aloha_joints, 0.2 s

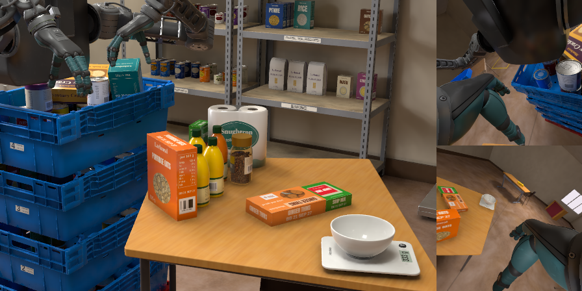R joints 41 72 -13 134 71 -97 46, 432 -308 394, 0 0 -100, 100 0 0, 96, tips 15 -12 123, 21 106 124, 4 106 125, -13 107 122. L joints 74 47 -54 129 124 -89 -42, 283 89 384, 0 0 -100, 61 79 0, 94, tips 15 8 124, 21 -98 127, 4 -102 125, -13 -103 122. Torso joints 352. Base. Camera 1529 -1385 717, -51 81 -30, 84 54 1
[1.296, 0.817, -0.936, 2.249, 2.158, -1.555, -0.728, 0.97, 0.015, 0.008, 0.124, 0.021, -0.098, 0.127, 0.004, -0.102, 0.125, -0.013, -0.103, 0.122, 0.708, 1.249, -0.227, 2.344, 1.231, -1.685, 0.800, 1.00, 0.015, -0.012, 0.123, 0.021, 0.106, 0.124, 0.004, 0.106, 0.125, -0.013, 0.107, 0.122, 0.352, 0.000, 0.000, 0.000]

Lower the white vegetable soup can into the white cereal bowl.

[1.297, 0.815, -0.937, 2.247, 2.157, -1.555, -0.728, 0.98, 0.015, 0.008, 0.124, 0.021, -0.102, 0.125, 0.004, -0.103, 0.125, -0.013, -0.103, 0.122, 0.706, 1.251, -0.224, 2.344, 1.231, -1.682, 0.798, 1.00, 0.015, -0.012, 0.123, 0.021, 0.106, 0.124, 0.004, 0.106, 0.125, -0.013, 0.107, 0.122, 0.352, -0.056, -0.003, 0.080]
